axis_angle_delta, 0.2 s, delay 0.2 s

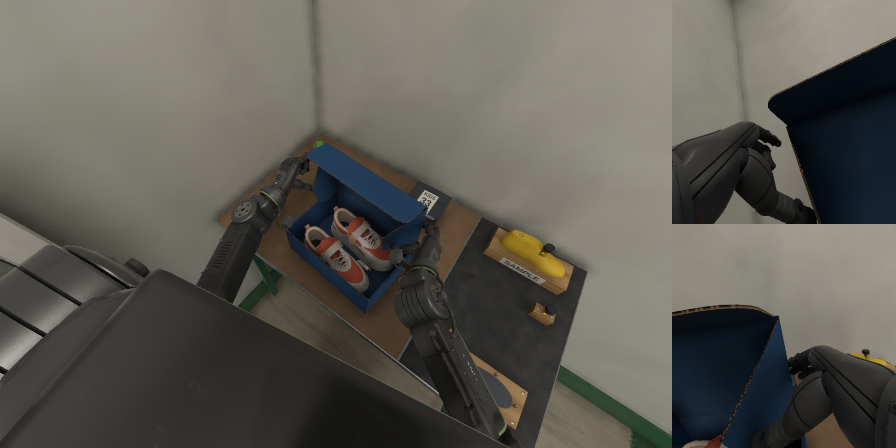R 475 20 232, 52 60 -60, 82 -56 15, 81, tips 14 -6 103, 18 92 103, 3 90 105, -11 90 102, -24 88 86. L 540 286 260, 79 -42 -44, -55 -20 -81, 58, tips 14 7 103, 13 -89 104, 5 -37 62, -8 -34 55, -18 -33 50. Base. Head 25 57. Camera 115 30 781, 49 23 -84, 43 -90 0

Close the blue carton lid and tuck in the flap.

right position: -3.7 1.3 -4.1; rotation: -0.29 -0.96 -0.01 11.5; thumb: 0.1 0.0 0.0; index: -0.1 -0.4 0.1; middle: 0.0 -0.1 0.0; ring: 0.0 0.1 0.0; little: 0.0 0.0 0.0
left position: -2.9 1.3 -5.4; rotation: -0.68 0.56 0.46 0.1; gripper: 5.7; thumb: 0.2 0.0 0.0; index: 0.0 0.0 0.0; middle: 0.0 0.0 0.0; ring: 0.0 0.0 -0.1; little: 0.1 0.0 -0.1
base: 0.0 0.0 0.0
